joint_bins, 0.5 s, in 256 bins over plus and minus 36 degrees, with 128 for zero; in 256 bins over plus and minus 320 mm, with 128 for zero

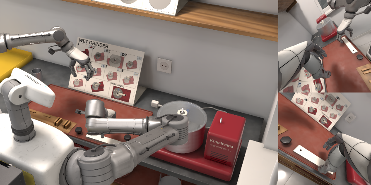R joints 73 36 -83 132 37 -96 106, 519 12 86, 0 0 -100, 100 8 0, 69, tips 12 8 134, 26 93 135, 7 93 135, -11 43 72. L joints 92 70 -80 97 127 -58 -39, 656 228 239, 0 -1 -100, -22 98 -1, 54, tips 13 -16 134, 26 -85 136, 7 -86 136, -11 -44 71. Torso joints 710. Base. Camera -503 -682 1197, 72 37 -59, 46 -89 1

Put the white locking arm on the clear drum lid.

129 127 128 127 128 127 128 171 128 128 128 128 128 128 128 128 128 128 128 128 127 129 128 128 129 128 127 133 128 128 128 128 128 128 128 128 128 128 128 128 128 128 128 128
